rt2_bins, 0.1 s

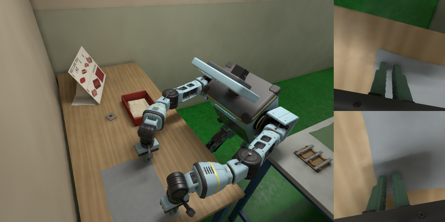R 673 -45 814, 1 0 -100, 99 -11 1, 13. L 710 251 814, 0 1 -100, 99 -11 0, 11. Base. Camera 993 531 1688, -46 -62 -63, -83 55 6

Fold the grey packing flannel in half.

0 121 129 128 128 129 128 240 120 129 128 128 128 128 229 128 128 128
